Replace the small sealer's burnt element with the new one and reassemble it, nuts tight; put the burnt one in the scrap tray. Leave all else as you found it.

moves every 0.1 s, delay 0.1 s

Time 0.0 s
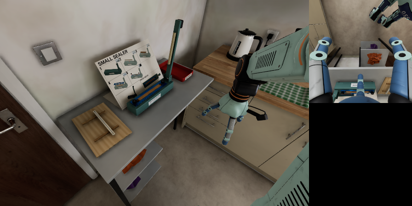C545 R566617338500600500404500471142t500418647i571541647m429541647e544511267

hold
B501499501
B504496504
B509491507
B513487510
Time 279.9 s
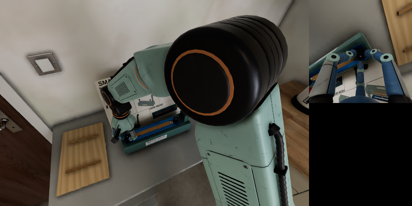C545 R467638339500600500422500563022t500481647i516510647m483509646e516523290

R500500500500500500500t500503499i497497498m502499499
Rt500508497i490494495m507496496
Rt500511496i486492494m511494494
R500500500500510500500t500509496i488492494
R500500500500528500500
R500500500500540500500i488493494
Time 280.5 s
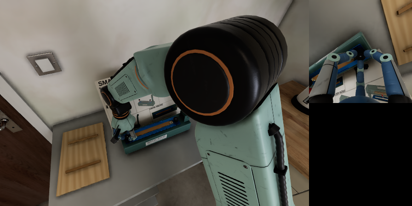C545 R467638339500600500426500567019t500482646i515509646m485509646e516523289

R500500500500542500500i487494494
R500500500500543500500i487495494m509493494
R500500500500544500500
R499500500500543500500
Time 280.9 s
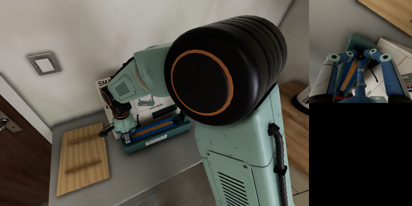C545 R467638339500600500480500598019t500482646i516509646m486509646e516523290

R499500500501543500500
R499500500501543500500
R499500500500543500500t500510495i486494493m511492494
R499500501500543500500t500511495i484493492m513491493
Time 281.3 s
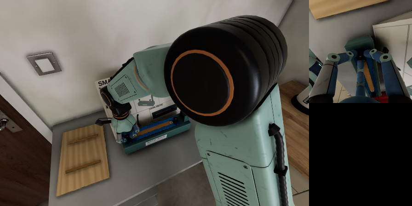C545 R467638339500600500545500589019t500482646i515509646m485509646e516523289

R499499501500543500500t500512495i483492491m514490492
R499499501500543500500
R499500501500543500500
R499500501501543500500
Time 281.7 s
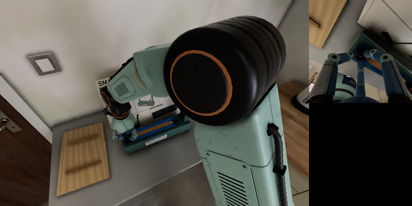C545 R467638339500600500590500543019t500483646i515509646m485509646e516524290

R500499501501544500500
R500499501500543500500
R500500502500544500500
R500500502500535500500t500512494i481495491m513487492
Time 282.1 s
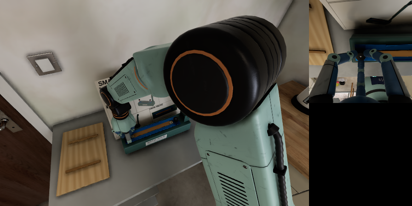C545 R467638339500600500598500480019t500483646i516508646m486511646e516523290

R500499501500516500500
R500500500500498500500i481497491m511484492
hold
Ri481499491m511483491
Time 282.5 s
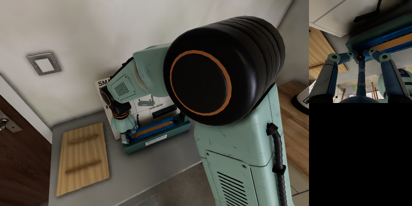C545 R467638339500600500589500454019t500483646i515507646m486512646e516524290

hold
hold
Rt500510495i484498493m510486493
R499500499500497500500t500504498i493500497m504494497
R499500499500479500500t500499500i501500500m499500500
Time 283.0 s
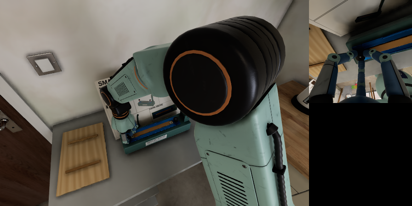C545 R467638339500600500590500456019t500483646i515507646m486512646e516524290

R499500499500460500500t500497500i502501500m498501500
R499500499500452500500t500496500i503502500m497502500
R500500500500450500500
R500500500500449500500
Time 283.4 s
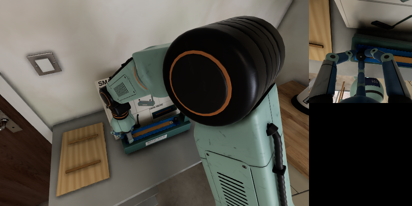C545 R467638339500600500599500514026t500479646i518510646m483513646e515524290

R500500500500451500500t500499500i502501500m498500500
R500500500500450500500t500499500m498499500
R500500500499453500500t500498500
R500501500499472500500i501501500m499499500
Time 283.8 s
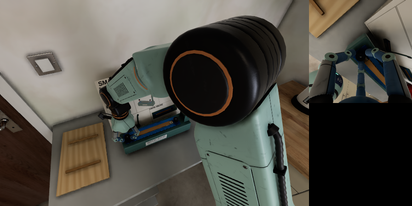C545 R467638339500600500562500578030t500478646i520511646m481513646e516523289

R500502500500490500500
R501502500m499499500
hold
R500500500
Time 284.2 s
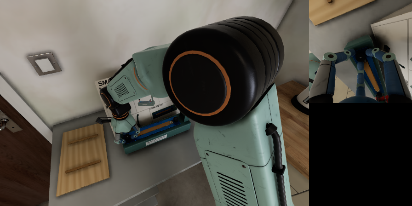C545 R467639339500600500548500588031t500476646i521512646m480512646e515524290

Rt500504500i496498500m504498500
hold
Ri496498500m504498500
Rt500504500i496498500m504498500
Ri496498500m499500500
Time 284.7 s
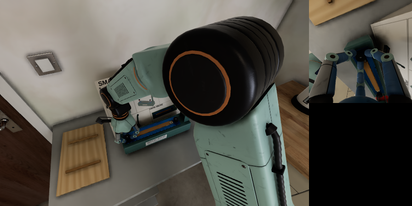C545 R467639339500600500548500588024t500480646i517510646m482510647e515524290

Rt500504501i499500500m499500500
Rt500507497i490494495m511493495
Rt500513492i481489488m521488488
Rt500512493i482489489m520489489
Rt500514492i480488487m521489487
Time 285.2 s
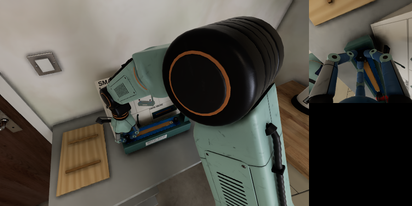C545 R467639339500600500548500588019t500483646i515509646m484509646e515524290

Rt500515492i479488487m522489487
Rt500517491i477487485m525487485
Rt500519489i474485482m527486482
Rt500520489i474484481m528485481
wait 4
R500499500500510500500
R500499500500521500500m529486481
R500499500500524500500
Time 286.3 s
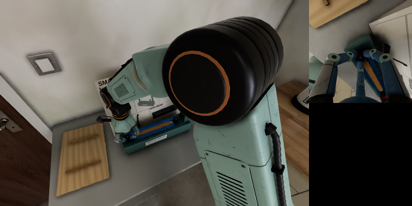C545 R467639339500600500558500582018t500483645i515507646m485509646e515524290

R499499500500524500500t500518490i474488484m524485484
R499499500500524500500t500520489i471489481m524482482
R499499501500522501500i469491481
R499499501501514501500m521479483
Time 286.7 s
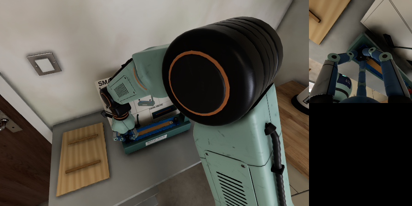C545 R467639338500600500583500556018t500483645i518503646m489513645e515524290

Ri468493481m520477483
Rt500515493i475499488m514478488
Rt500516492i474499487m515477486
R500499500500502500500t500519489i470497483m519474482
R500499500500509500500t500520488i469497481m520473480
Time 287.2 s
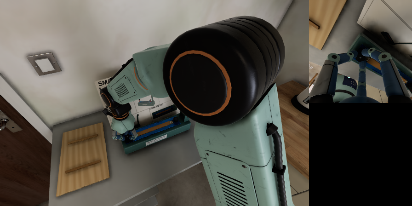C545 R467639339500600500587500549018t500483645i516503645m488514646e516524290

R500499500500515500500
R500499499500512500500i469498482m519472480
hold
Ri469500483m519470480
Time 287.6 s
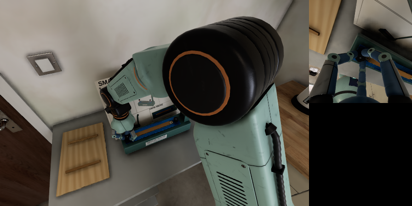C545 R467639339500600500593500536017t500484645i515503645m488514646e515524290

hold
R500499499500502500500t501520489i468501483m518469480
R500499499500509500500
R500499499500516500500t501520489i468502483m518468479
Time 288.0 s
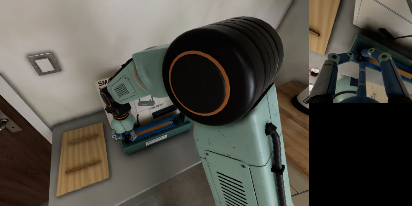C545 R467639339500600500594500534017t500484645i515503645m488514646e515524290

R500499499500512500500
Rt501519489i468503483m518466479
R500499499
hold
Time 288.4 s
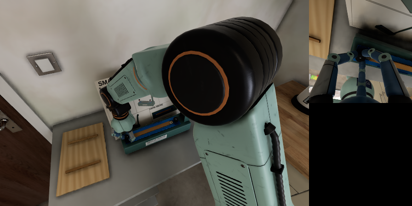C545 R467639339500600500598500520017t500484645i515504645m487513646e515524290

R500500499500500500500t501520489i469503483m518467478
hold
hold
hold
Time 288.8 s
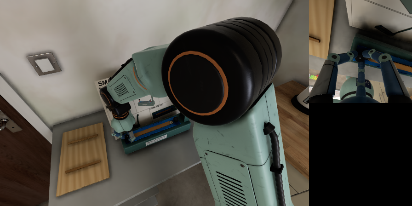C545 R467639339500600500598499521017t500484645i513507645m485512647e515524290

Rt501517491i475496486m522474480
Rt500507497i489500496m510490495
Rt500499500i501500500m499500500
Rt500497500i502502500m497501500
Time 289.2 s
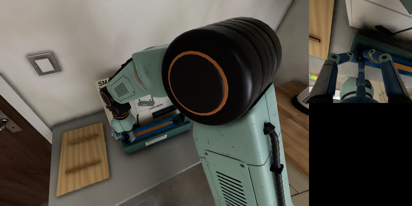C545 R467639339500600500598500521019t500483646i514507646m485513647e515524290

Rt500497500i502503500m496500500
hold
hold
Ri499501499
R500499500t500501500
